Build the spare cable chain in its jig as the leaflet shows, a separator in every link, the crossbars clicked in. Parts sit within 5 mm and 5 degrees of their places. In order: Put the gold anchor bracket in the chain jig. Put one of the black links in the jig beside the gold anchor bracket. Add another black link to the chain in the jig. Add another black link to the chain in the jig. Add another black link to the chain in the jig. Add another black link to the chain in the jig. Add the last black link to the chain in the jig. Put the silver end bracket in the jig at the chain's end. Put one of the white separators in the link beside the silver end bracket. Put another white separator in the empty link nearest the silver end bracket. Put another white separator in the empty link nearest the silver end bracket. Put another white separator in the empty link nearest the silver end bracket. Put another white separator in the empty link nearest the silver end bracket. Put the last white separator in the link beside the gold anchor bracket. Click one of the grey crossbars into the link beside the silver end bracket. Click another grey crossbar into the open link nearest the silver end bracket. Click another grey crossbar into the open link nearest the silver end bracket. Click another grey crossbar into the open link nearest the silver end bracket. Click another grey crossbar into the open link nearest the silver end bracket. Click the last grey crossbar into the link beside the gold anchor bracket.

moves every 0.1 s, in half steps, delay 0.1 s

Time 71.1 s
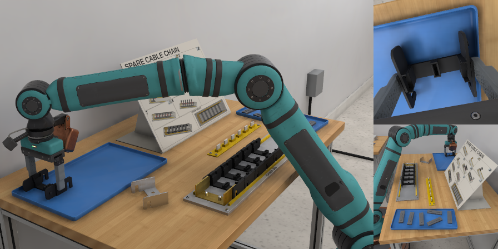C522 R407659544500600500415500553093

R503470501
R502448499
R508434502500498500500
R539434513500492500500
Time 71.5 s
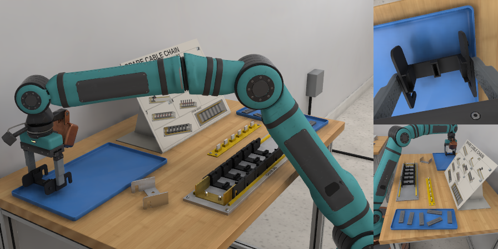C522 R407654544500600500415500553093

R576444528500482500500
R611460540500464500500
R628478547500446500500
R634492549500432500500
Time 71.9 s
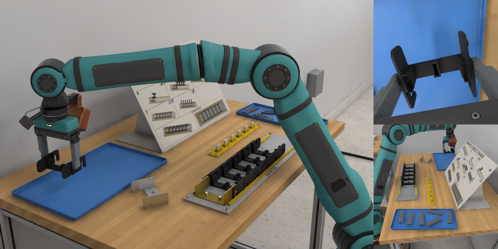C522 R419645549499600500409500541093

R636496549502424499500
R636496549502418499500
R638494551502416500500
R638496549500416498500
